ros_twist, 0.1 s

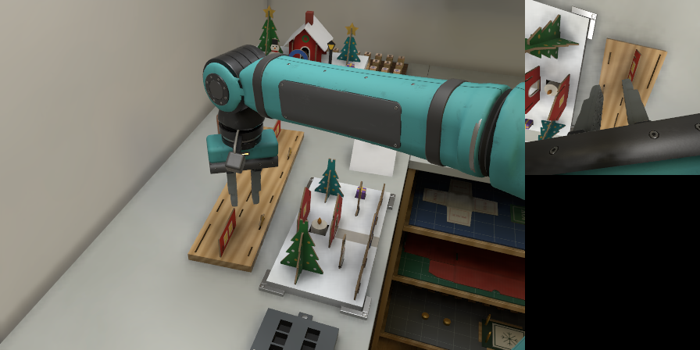R 493 57 963, 0 0 -100, 51 86 0, 26. Camera -29 444 1497, 62 -51 -60, -64 -77 -1

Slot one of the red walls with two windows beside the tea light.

twist: {linear: {x: 0.061, y: 0.027, z: -0.036}, angular: {x: 0.02, y: 0.03, z: -0.72}}
gripper: {position: 0.026}
